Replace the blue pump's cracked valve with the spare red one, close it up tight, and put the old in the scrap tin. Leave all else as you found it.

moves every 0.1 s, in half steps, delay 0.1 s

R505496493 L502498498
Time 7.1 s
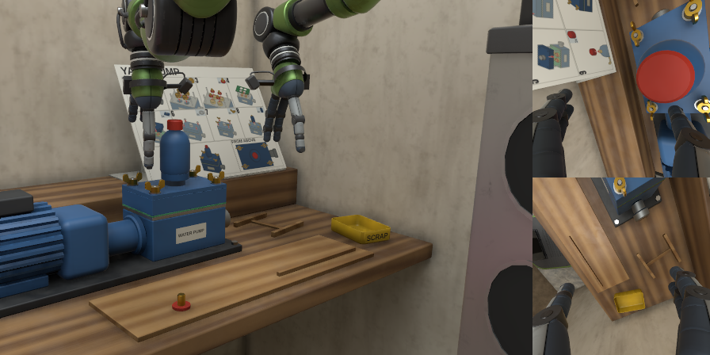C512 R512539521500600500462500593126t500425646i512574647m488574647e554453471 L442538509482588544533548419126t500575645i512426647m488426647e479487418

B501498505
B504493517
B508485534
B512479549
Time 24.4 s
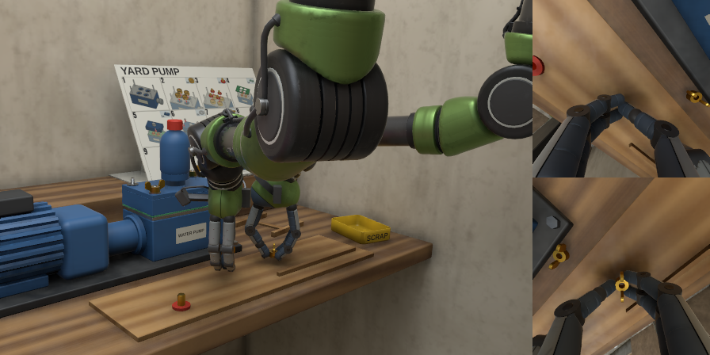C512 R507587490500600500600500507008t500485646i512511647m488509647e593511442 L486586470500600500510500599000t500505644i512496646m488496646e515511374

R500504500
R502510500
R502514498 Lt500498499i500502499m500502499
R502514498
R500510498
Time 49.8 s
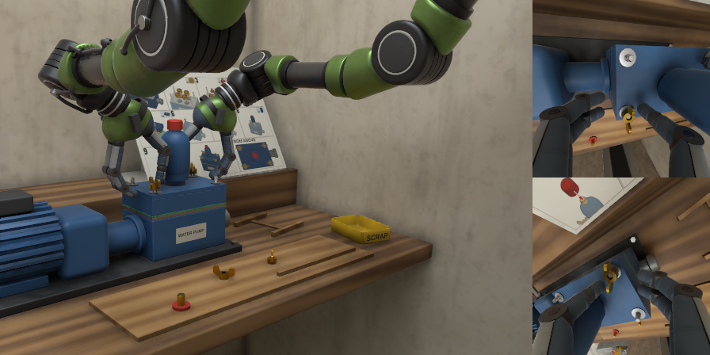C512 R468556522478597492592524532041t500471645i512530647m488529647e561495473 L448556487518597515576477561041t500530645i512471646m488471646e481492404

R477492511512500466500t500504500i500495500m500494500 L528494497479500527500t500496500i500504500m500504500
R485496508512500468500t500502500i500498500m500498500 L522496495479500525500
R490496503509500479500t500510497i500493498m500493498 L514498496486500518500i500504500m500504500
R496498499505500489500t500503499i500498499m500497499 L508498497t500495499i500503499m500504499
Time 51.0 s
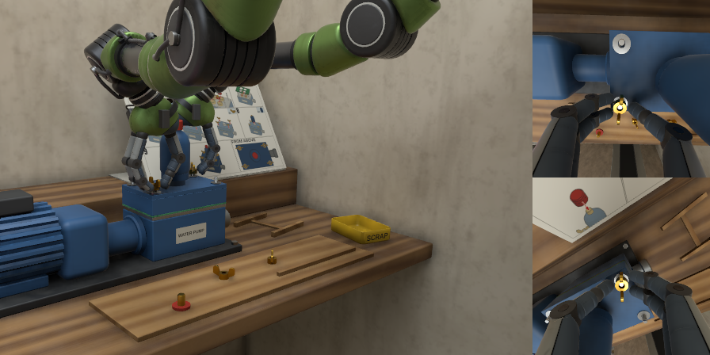C512 R464555524500600500594500535020t500482645i512519646m488518646e548485478 L453555486500600500576500565018t500518645i512482646m488483646e490495404

R504498498500494500500t500505500i500496500m500495500 L502500498500494500500t500495500i500504500m500505500
R504498498500494500500t500502500i500496500m500495500 L502498498500494502500t500495500i500505500m500505500
R504498500500494500500t500499500i500496500m500495500 L502498498500494502500t500501500i500504500m500505500
R504498500500494500500i500496500m500495500 L502498498500494500500t500501500i500504500m500500499
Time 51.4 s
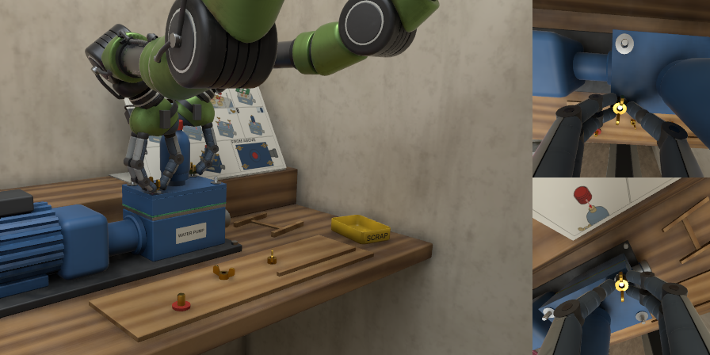C512 R464555524500600500592500539013t500484646i512515646m488513647e548484478 L453555486500600499573500568010t500514646i512486646m488487647e490496403

R504492498500492500500i500496500m500495500 L500494500500492500500i500505500m500499499
R502486498500490500500i500496501m500500499 L500486500500490500500i500505500
R502478498500492500500i500496501m500501500 L502478500500492500500t500497499i500501500m500502500
R506472499i500495500 L503474496500492500500t500495498i500501498m500504499
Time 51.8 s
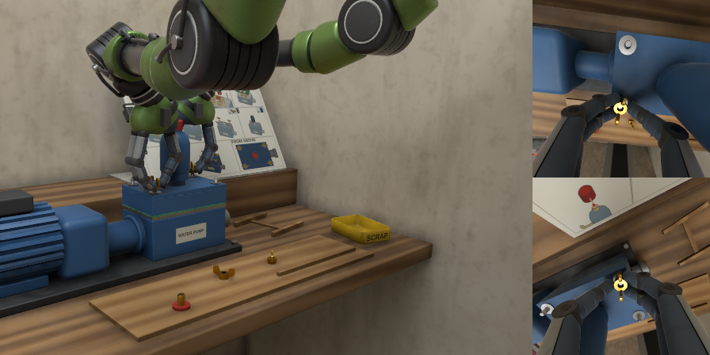C512 R464554524500600500590500543011t500482646i512511647m488510647e547483479 L453554486500600499570501572011t500516646i512490647m488486646e491496403

R524468499500506500500t500502499i500498499m500499500 L512472486500490500500
R550468498500516500500t500505498i500497498m500496499 L523472473500486500500i500502499
R585476487500522500500 L542480452500480500500t500496499m500504499
R610486474500524500500m500497499 L558490434500476500500i500503499
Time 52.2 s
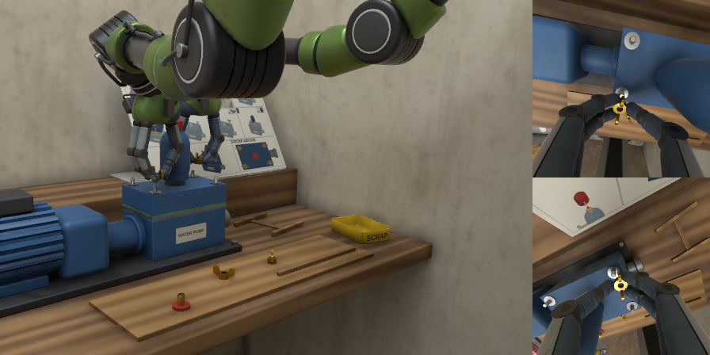C512 R469549524500600500592500539010t500483645i512509647m488510647e551487477 L455550484500600499565500576009t500514645i512489646m488487646e493498400

R623496455500520500500t500505499i500497499 L569500423500474500500t500496499
R624500442500516500500i500496498m500497498 L569504419500474500500t500495499m500505499
R621504433500514500500t500505498m500496498 L567516421500472500500t500494498i500503499m500506498
R619506433500512498500t500506498i500495498m500495498 L563530426500470500500t500496498i500502499m500505498
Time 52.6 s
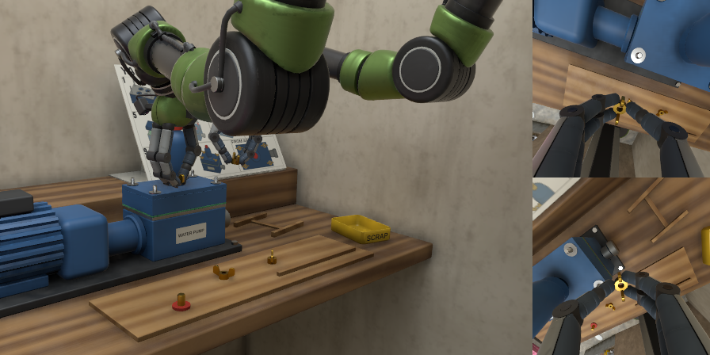C512 R489548517499600500596501528009t500484645i512509646m488510646e568501466 L466549471500600500552500585008t500514645i512489646m488487647e503507386

R619512433500512498500 L553554439500468500500
R615522433500512498500 L540574453500466500500
R600550441500514498500 L523592471500468500500t500496499
R579580454500514498500 L512600484500470500500
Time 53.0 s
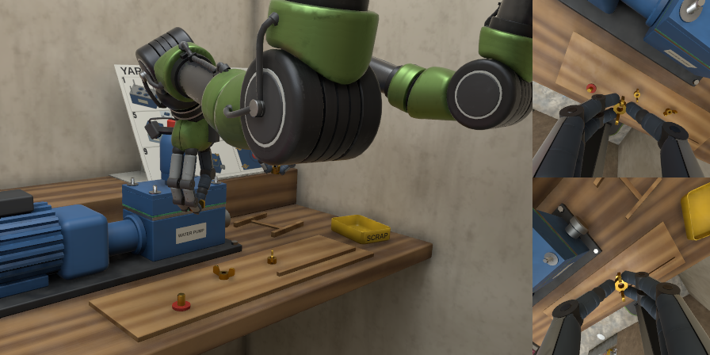C512 R510551505499600501598501521008t500484645i512509646m488510646e586510451 L475559460500600500534500594008t500514645i512489646m488488646e513511372

R551608472498514498500t500504499i500496499m500496499 L503604496500472500500
R526624485498514498500t500503499i500497499m500497499 L502604498500474500500t500495498i500503499
R509628495500512500500 L500594498500478502500t500494498m500506498
R504622498502512500500t500504499m500496499 L500578498500480502500
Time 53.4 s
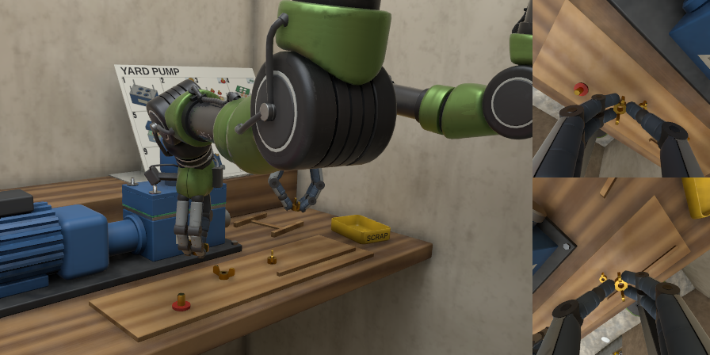C512 R518569500500600499599500512009t500484645i512509647m488510646e596512442 L475578459501600499518501598008t500514645i512489646m488488646e516511369

R502598498t500505498i500496498m500496498 L502554498i500504499
R502572498502506502500t500506498m500495498 L502536498
R502548498 L502526498502498500500t500495498i500503499
R502534498t500505499m500496499 L502520498t500496499i500502500m500505499
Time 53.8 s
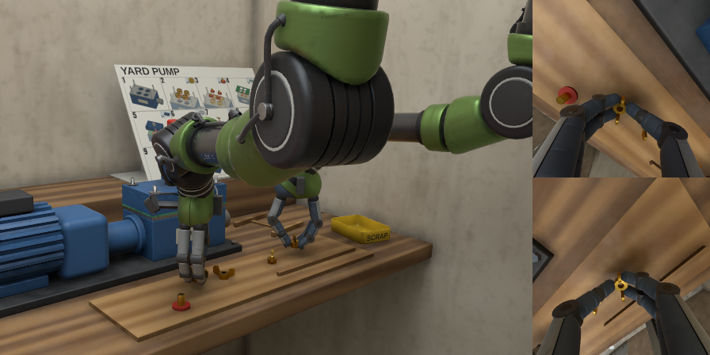C512 R518586500500600500600500507008t500484645i512509646m488510646e595512442 L475587459500600499511501599008t500514645i512490646m488488646e516511369

R500518498500500500500t500504499i500497499m500497499 L502514498m500505498
L500504500
Li500503499
Lm500506498
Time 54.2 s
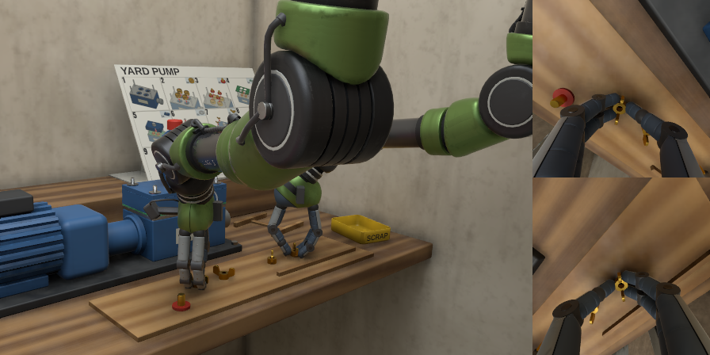C512 R518589500500600500600500507009t500484645i512509646m488510647e595511442 L475589459500600500510500599008t500514645i512489647m488488647e515511370

Lt500495498i500504498
Rt500503499i500497499m500497499 Lt500496499i500503499m500505498
Rt500501500i500499500m500499500 Lt500499500i500501500m500502500
R502498500t500499500i500501500m500501500 L502500498t500501500i500499500m500499500
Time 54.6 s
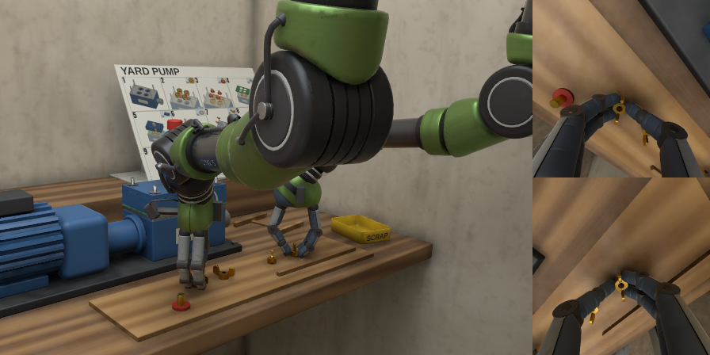C512 R518589500500600500600500507009t500484645i512509647m488510647e595511442 L475589459500600500510500599008t500513645i512489646m488487647e515511370

Rt500498500i500502500m500502500 Lt500503500i500497500m500498500
R500496500t500496500i500504500m500504500 L502498498t500504500i500496500m500496500
R500486498t500495500i500505500m500505500 L502490498t500505500i500495500m500495500
R498472496t500488500i500516500m500515500 L500478498t500508500i500490500m500492500
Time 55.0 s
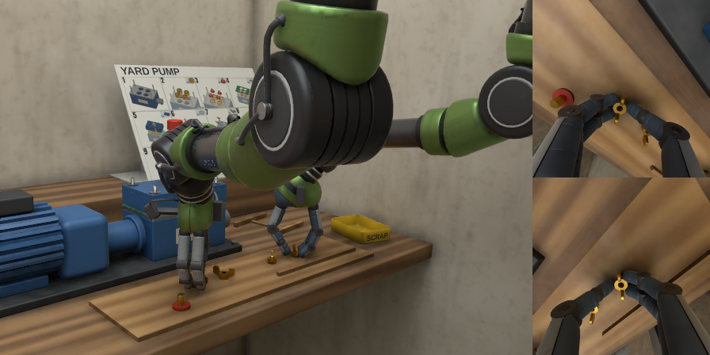C512 R518589500500600500600500507014t500481645i512512647m488513647e595512442 L475589459501600500510500599013t500516645i512487646m488485647e515511370

R484450488500492500500t500481500i500522500m500521500 L493460495t500505500i500493500m500495500
R465432478500484500500t500476500i500525500m500525500 L483448492
R441414467500474500500t500478500i500525500m500524500 L470442488500502500500
R426406459500468500500t500487500 L460442485500504500500
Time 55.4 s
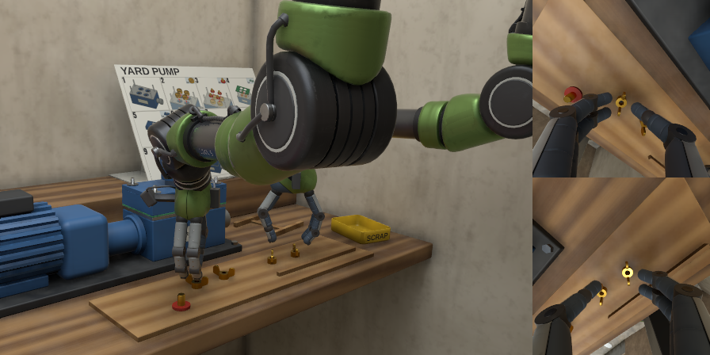C512 R514580498500600500599500513058t500460646i512534647m488535647e595512442 L474583459500600500511500599026t500522645i512479647m488479647e516511368

R418402454500464500500 L456442483
R415402450498464500500 L454442484500504500500
R413400452498464500500 L454440484498504500500
R410402459498464500500 L454440484498506500500
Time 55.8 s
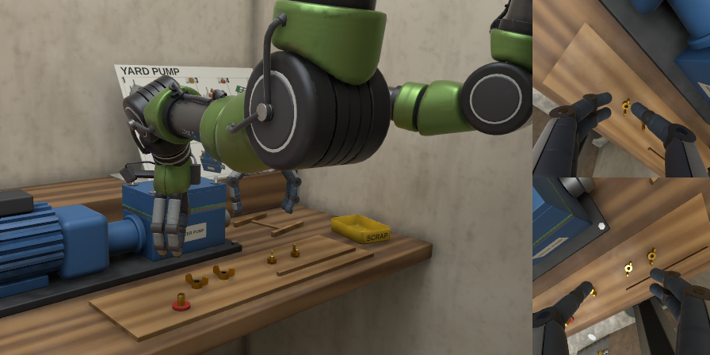C512 R500564490500600501594500533079t500451646i512548647m488547647e589511446 L466573456501600500513500599026t500522645i512479647m488479647e515511369

R402410476500462500500 L454440484
R395422497500460500500 L456438487500504500500
R391442528498458500500 L457438493500504500500
R392460552498460500500 L460436501500506500500
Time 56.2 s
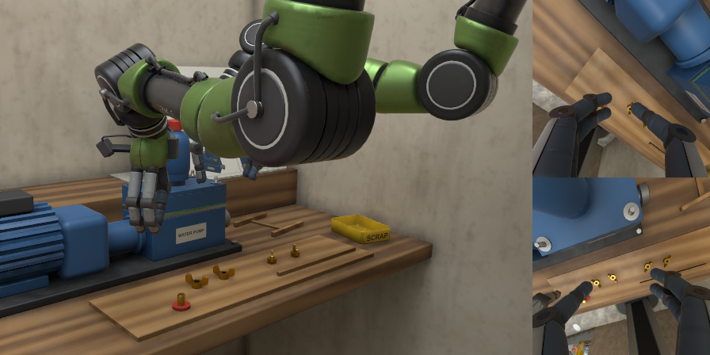C512 R482549487500600501584499554079t500451646i512548647m488547647e574507452 L458562454500600500516500599026t500522645i512479647m488479647e512511371

R400476569498468500500 L463438509
R412486571500480502500 L469444512500504500500
R427492565500490502500 L481460510
R445494557
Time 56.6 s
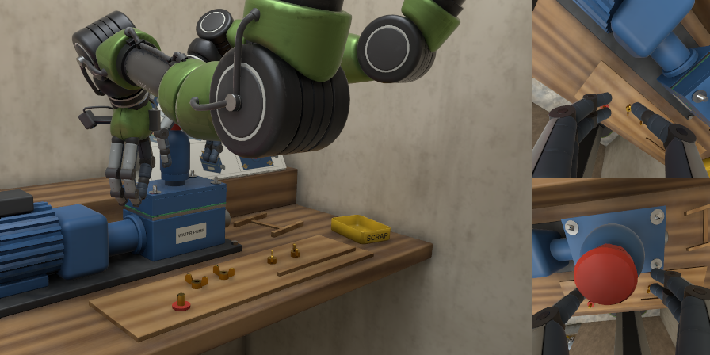C512 R465545499501600500573500569079t500451646i512548647m488547647e553494465 L451552455501600500518500598026t500522645i512479647m488479647e507510375

R466496536
R486496518
hold
hold
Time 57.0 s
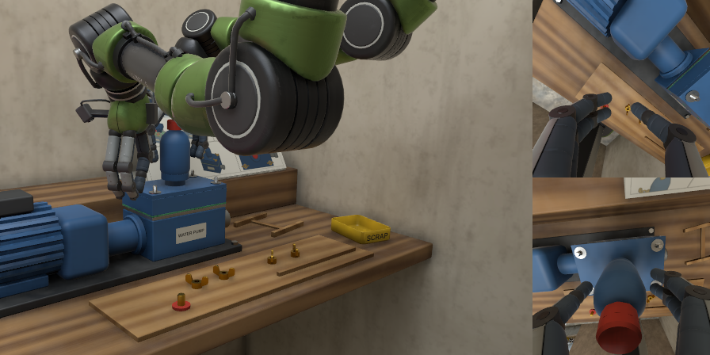C512 R459544505500600500572500569079t500451646i512548647m488547647e545486471 L450550456501600500519500598026t500522645i512479647m488479647e506509376

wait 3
R502500498
hold
R502500500
hold
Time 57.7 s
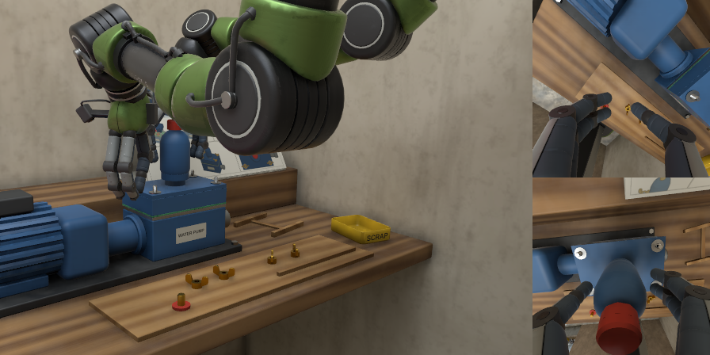C512 R458545505500600500572500569079t500451646i512548647m488547647e545486471 L450550456501600500519500598026t500522645i512479647m488479647e506509376

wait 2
R504498498t500504500i500497500m500496500
Ri500496500
Rt500504500i500496500m500496500
Rt500505500i500496500m500495500
Ri500495500m500495500
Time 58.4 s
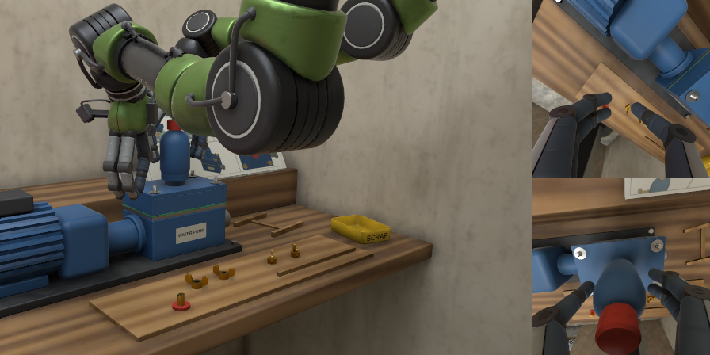C512 R459545505500600500572500569073t500454646i512545647m488544647e545486471 L450550456501600500519500598026t500522645i512479647m488479647e506509376

Rt500505500m500495500
Rt500505500i500495500m500495500
Rt500505500i500495500m500495500
R502498500t500505500i500495500m500495500
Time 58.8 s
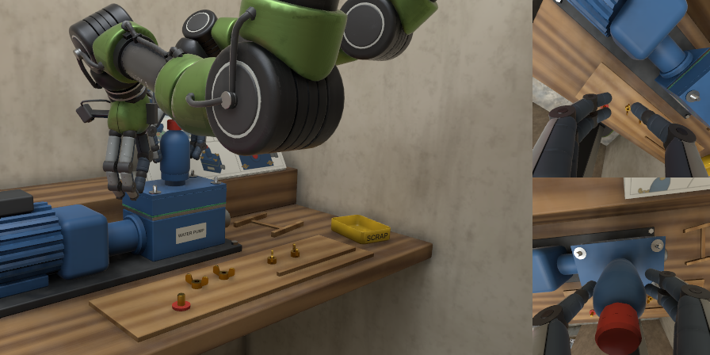C512 R459545505500600500572500569063t500460646i512540647m488539647e545486471 L450551456501600500519500598026t500522645i512479647m488479647e506509376

Rt500500499i500495500m500495500
Rt500499500i500495500m500495500
Ri500495500m500495500
Ri500495500m500494500
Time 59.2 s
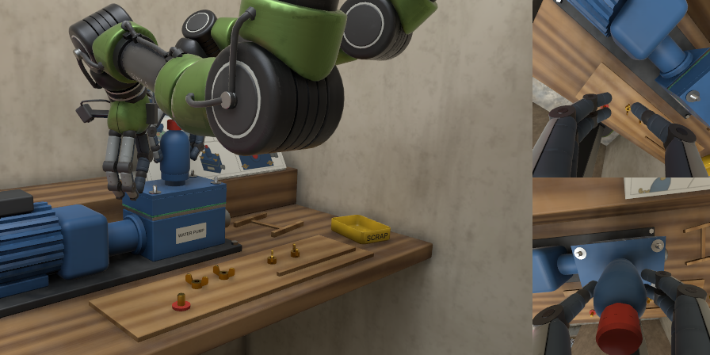C512 R458545505500600500572500569056t500461645i512535647m488533647e545486471 L450551456501600500519500598026t500522645i512479647m488479647e506509376

Ri500494500m500494500
Ri500498500m500499500
Rt500510498i500493498m500493498
Rt500521495i500486496m500486496
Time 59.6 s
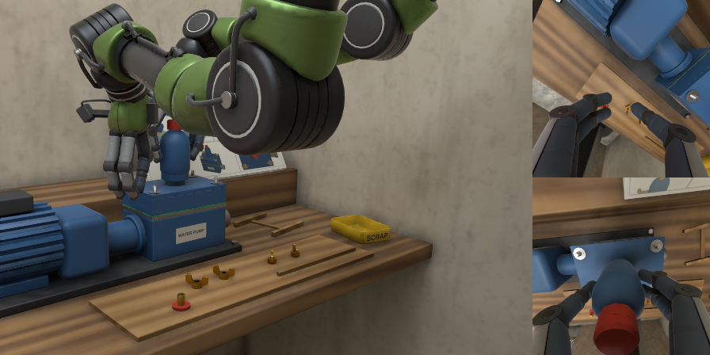C512 R459545505500600500572500569053t500460646i512531647m488530647e545486471 L450550456501600500519500598026t500522645i512479647m488479647e506509376

Rt500528492i500480494m500479493
hold
Rt500527493i500478494m500478494
hold
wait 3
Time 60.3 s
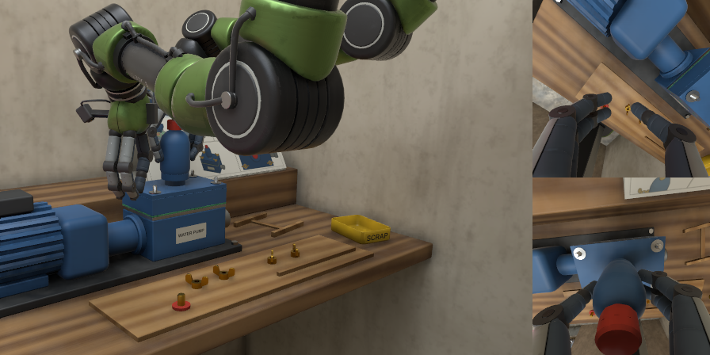C512 R459545505500600500572500569049t500463645i512530647m488529647e545486471 L450551456501600500519500598026t500522645i512479647m488479647e506509376

hold
R502494500
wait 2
R502488498
R502480498
R502470498
R502460500
R502448500
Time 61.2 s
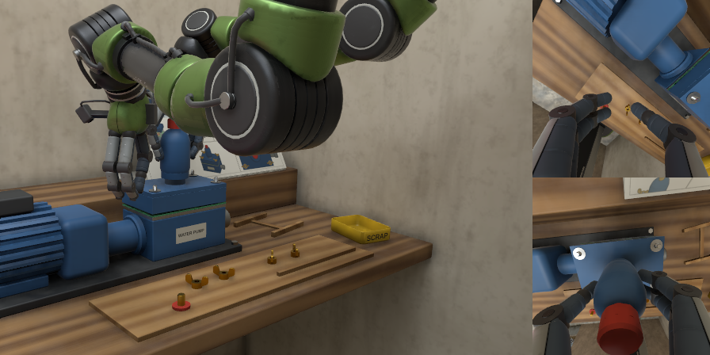C512 R459543505500600500572500569049t500464645i512530647m488529647e545486471 L450551456501600500519500598026t500522645i512479647m488479647e506509376

R504440498
R504422498
R502420498
R502424500
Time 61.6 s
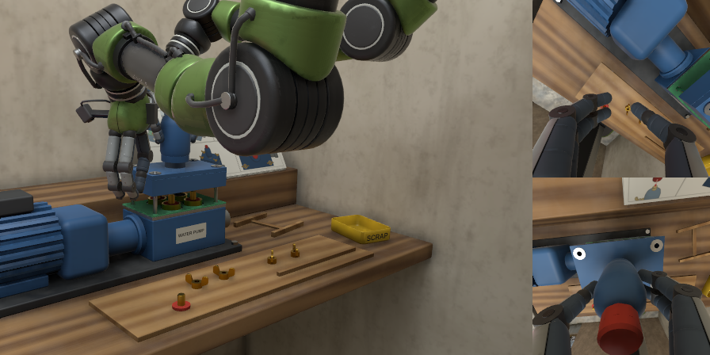C512 R459534505500600500572500569049t500464645i512530647m488529647e545486471 L450551456501600500519500598026t500522645i512479647m488479647e506509376

R504438501
R520446514
R538454532 L504498503
R563466557 L512496531
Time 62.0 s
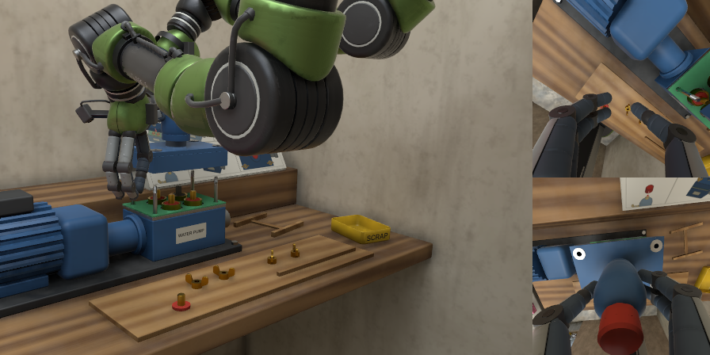C512 R460525507500600500572500569049t500463645i512530647m488529647e545485472 L450551456501600500519500598026t500522645i512479647m488479647e506509376

R582480577 L520496566
R593488587 L527494601
R596492591 L531494621
R596490591 L532494629500500502500
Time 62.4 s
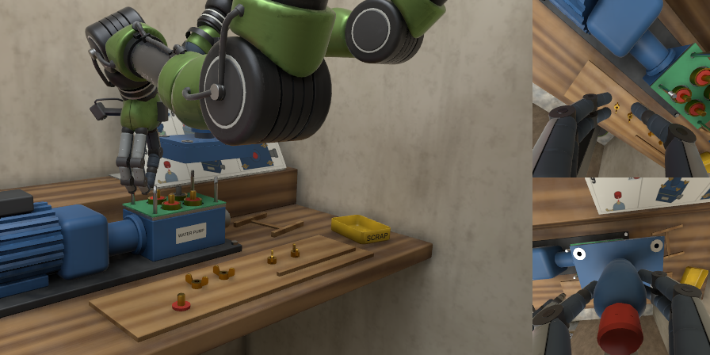C512 R474523520500600500572500569049t500464645i512530647m488529647e551487477 L453550468501600500519500598026t500522645i512479647m488479647e504508381

R596488589 L534494629
R591488583 L534494627
R584488574 L533492621
R568490560t500526493m500477492 L527492601
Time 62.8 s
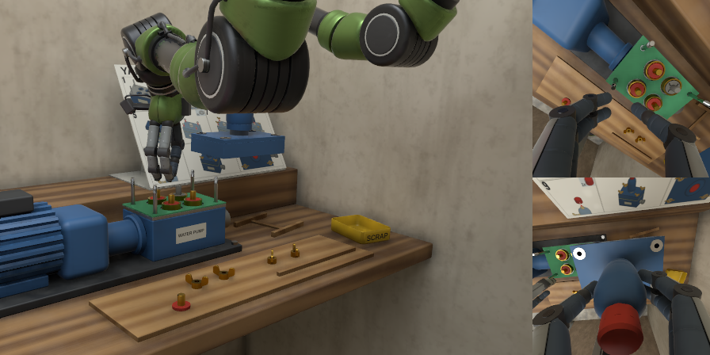C512 R490523536500600500572500569049t500464645i512530647m488529647e558488483 L459550491500600499519501598026t500522645i512479647m488479647e499502397

R552488544 L522494578
R531488524 L511496543
L506496515
hold
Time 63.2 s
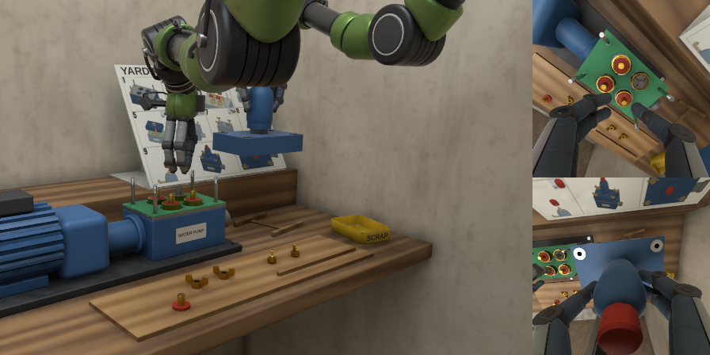C512 R498523544500600500572500569049t500464645i512530647m488529647e562487488 L462550505500600499519501598026t500522645i512479647m488479647e497495409

hold
hold
hold
L500498498500502500500
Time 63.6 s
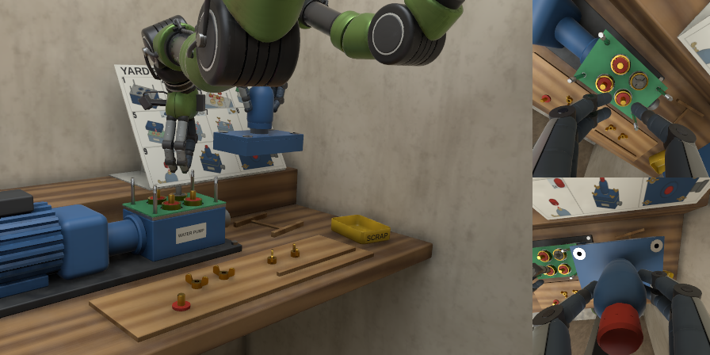C512 R498523544500600500572500569049t500464645i512530647m488529647e562487488 L462549504500600499519501598026t500522645i512479647m488479647e497495409

R500490496
hold
hold
hold
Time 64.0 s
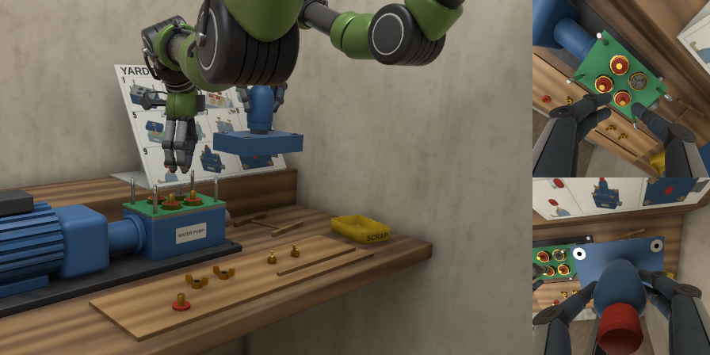C512 R498523544500600500572500569049t500464645i512530647m488529647e562487488 L462549505500600499520501598026t500522645i512479647m488479647e497495409

hold
hold
L498504514502486500500
L492510533502472502500
L489518544502462502500
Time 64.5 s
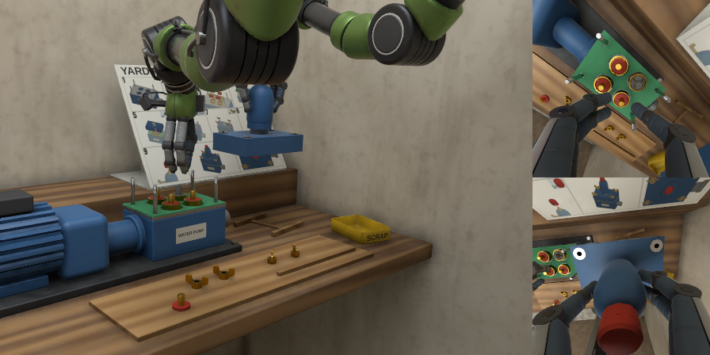C512 R498523544500600500572500569049t500464645i512530647m488529647e562487488 L462550506500600500515500599026t500522645i512479647m488479647e497495409

L489524542502460502500
L494534529502462500500
L496542517502466500500
L499546504502476502500
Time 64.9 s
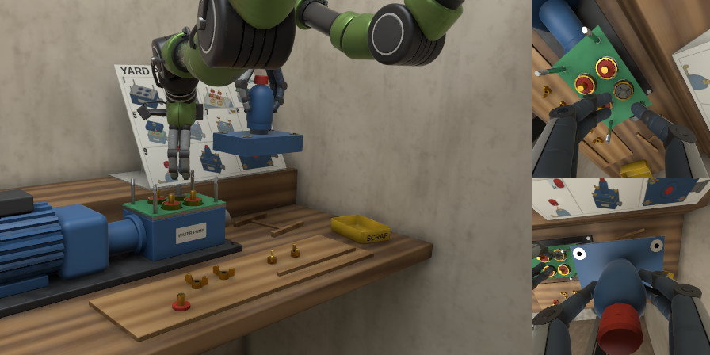C512 R498523544500600500572500569049t500464645i512530647m488529647e562487488 L460555514500600500492500600026t500522645i512479647m488479647e496490416

L500546496
L501532494
hold
L501502496500500500500
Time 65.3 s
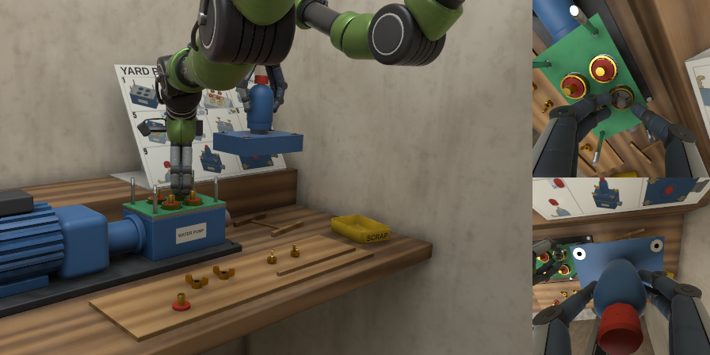C512 R498523544500600500572500569049t500464645i512530647m488529647e562487488 L460563514499600500484500599026t500522645i512479647m488479647e496489418

hold
hold
L501494496t500497500i500504500m500504500
Lt500496500i500505500m500505500
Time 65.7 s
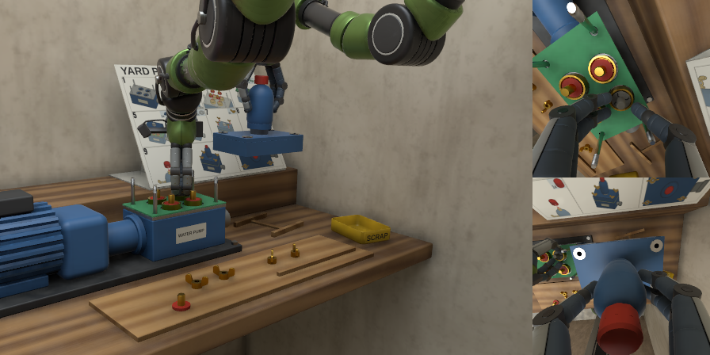C512 R498523544500600500572500569049t500464645i512530647m488529647e562487488 L460563514500600500484500599026t500522645i512479647m488479647e496488418

Lt500496500i500505500m500505500
L501498496t500496500i500505500m500505500
Lt500496500i500505500m500505500
Lt500496500i500505500m500505500
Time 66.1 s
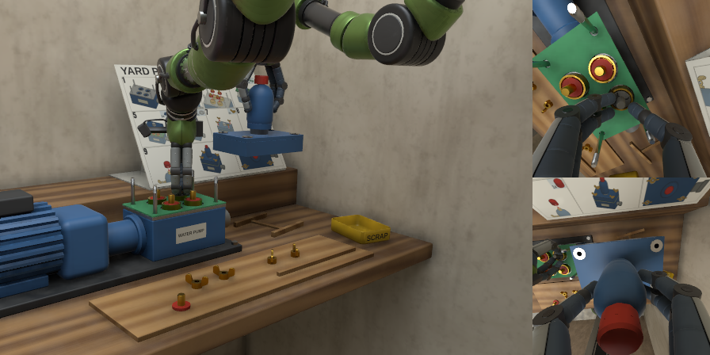C512 R498523544500600500572500569049t500464645i512530647m488529647e562487488 L460563514500600500484500599015t500517645i512485647m488485647e496488418

Lt500496500i500505500m500505500
L501496494t500496500i500505500m500505500
Rt500525494i500477493 L501490494t500496500i500505500m500505500
L501478494t500501500i500500499m500505500
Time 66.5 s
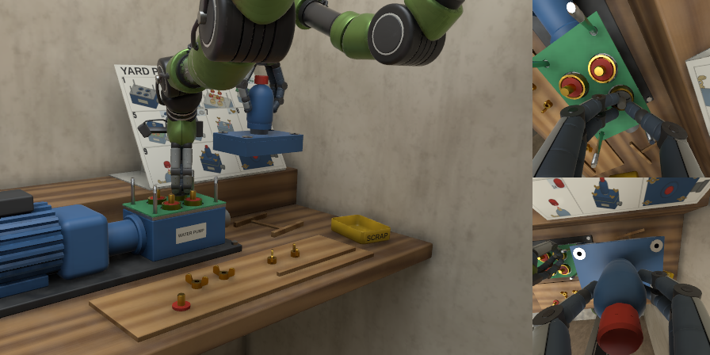C512 R498523544500600500572500569049t500464645i512530647m488529647e562487488 L460563514499600500484500599006t500513645i512489647m488491647e496488418

L503456494t500499499i500503498m500501499
L510438487t500495498i500505498m500502498
L539440461500504500500t500491497i500507498m500504498
L570458433500508500500i500507498m500504498
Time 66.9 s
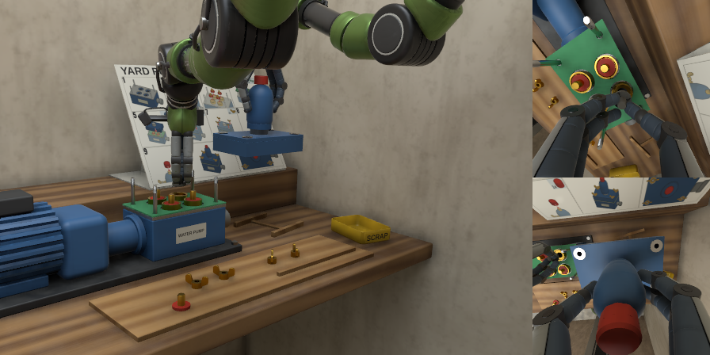C512 R498523544500600500572500569049t500463645i512530647m488529647e562487488 L461556513499600500484500599003t500512645i512490647m488494646e497490416

L594478414500512500500i500509497
L601492407500512500500i500510496m500502499
L605500404500514498500
L605506404498514498500
